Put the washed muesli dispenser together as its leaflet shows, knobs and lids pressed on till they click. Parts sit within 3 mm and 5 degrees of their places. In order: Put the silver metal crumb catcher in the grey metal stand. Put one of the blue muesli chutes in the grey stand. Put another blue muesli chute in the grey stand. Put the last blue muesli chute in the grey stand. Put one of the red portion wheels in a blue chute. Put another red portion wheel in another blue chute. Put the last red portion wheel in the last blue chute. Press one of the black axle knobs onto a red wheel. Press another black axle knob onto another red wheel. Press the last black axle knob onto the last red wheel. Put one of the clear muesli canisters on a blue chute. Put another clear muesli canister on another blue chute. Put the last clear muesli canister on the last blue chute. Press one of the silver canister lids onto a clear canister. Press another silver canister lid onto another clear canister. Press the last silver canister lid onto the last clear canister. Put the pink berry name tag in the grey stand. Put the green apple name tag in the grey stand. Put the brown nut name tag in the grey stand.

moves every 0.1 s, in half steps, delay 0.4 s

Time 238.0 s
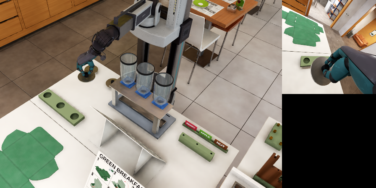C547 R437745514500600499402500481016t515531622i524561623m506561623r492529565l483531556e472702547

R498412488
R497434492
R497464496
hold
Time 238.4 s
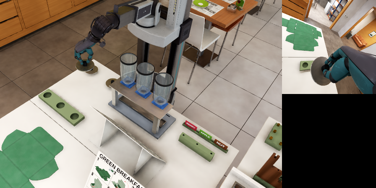C547 R438722510500600499402500480016t515531622i524561623m506561623r492529565l483531556e473682543

hold
hold
B499501500
B495505500
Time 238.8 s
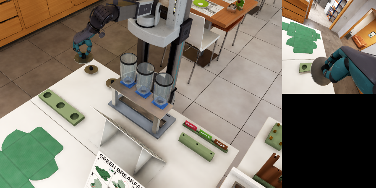C547 R438710509500600499402500480016t515531622i524561623m506561623r492529565l483531556e472669540

R498498500 B489512500
B483518500
Rt502515495i498492498r500500498 B478524500
B474529500
B470533500
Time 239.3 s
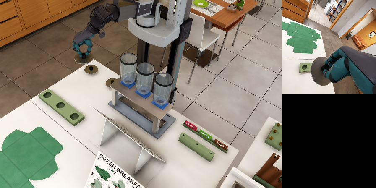C547 R438711509501600499402500480016t515531622i524561623m506561623r492529565l483531556e474669540

B466537500
B463540500
B462542500
B461543500
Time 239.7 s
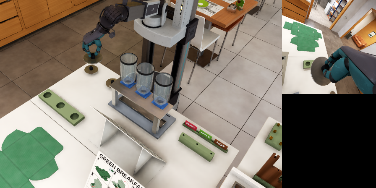C547 R449710510501600499402500480016t516531622i524562623m506561623r492529565l483531556e487669541

B461543500
B462541500
B464539500
B467536500
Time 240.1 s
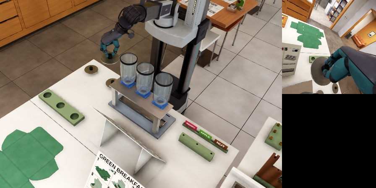C547 R474710511500600499402500480016t516531622i524562623m506561623r492529564l483531556e509669542

B472531500
B476526500
B481521500
B486515500
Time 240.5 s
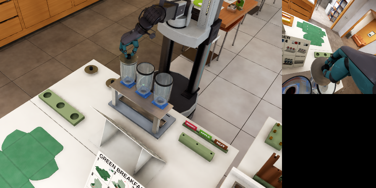C547 R495710512500600499402500480016t516531622i524562623m506561623r492529564l483531556e532669543

B492508500
hold
Rm499494498
hold
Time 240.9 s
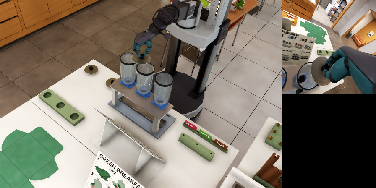C547 R513710513500600499402500481016t516531622i524562623m506561623r492529564l483531556e547669544

hold
hold
hold
hold
